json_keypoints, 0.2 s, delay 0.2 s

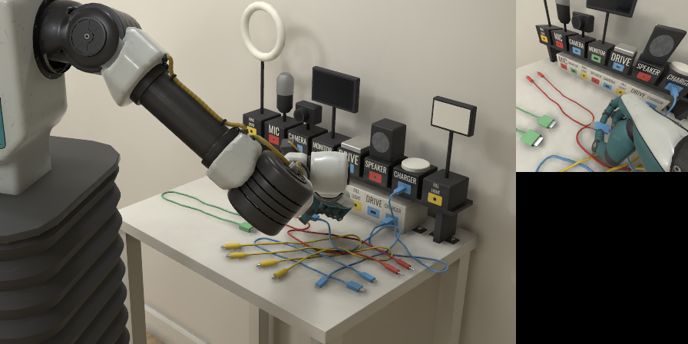R 400 -432 40, 15 41 -90, 94 -35 0, 5, tips 19 32 107, 19 58 109, 6 45 63, -10 43 55, -22 42 50. Base. Camera -1067 -713 809, 88 24 -41, 26 -96 1
{"arm": {"points": [381.8, -481.5, 147.8, 388.5, -428.1, 39.8, 411.5, -436.8, 39.8], "thumb": [19.1, 31.9, 107.4], "index": [19.2, 57.9, 109.3], "middle": [6.4, 45.2, 62.5], "ring": [-10.0, 43.5, 55.5], "little": [-22.2, 41.8, 50.2]}, "base": [0.0, 0.0, 0.000]}

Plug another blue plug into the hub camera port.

{"arm": {"points": [380.7, -472.9, 146.9, 405.0, -424.9, 39.2, 420.9, -437.0, 39.2], "thumb": [19.1, 44.9, 100.4], "index": [21.2, 42.9, 100.3], "middle": [6.4, 45.3, 62.6], "ring": [-10.1, 43.6, 55.4], "little": [-22.2, 41.8, 51.2]}, "base": [0.0, -0.1, 0.000]}
